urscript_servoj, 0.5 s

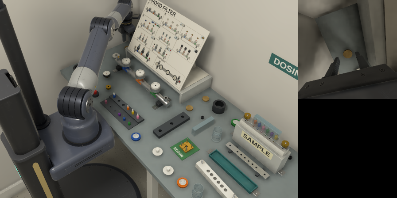R joints -39 77 19 0 84 39, 588 430 846, 0 0 -100, 0 -100 0, 52. Torso joints 472. Base. Camera -233 -850 1892, 43 57 -70, 79 -61 -1
servoj([-0.6836, 1.3516, 0.3249, -0.0029, 1.4640, 0.6800])
rq_move(136)
set_torso([0.472])
set_base([0.000, 0.000, 0.0000])

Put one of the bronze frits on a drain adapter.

servoj([-0.6853, 1.3742, 0.3642, -0.0031, 1.4043, 0.6818])
rq_move(149)
set_base([0.000, 0.000, -0.0001])
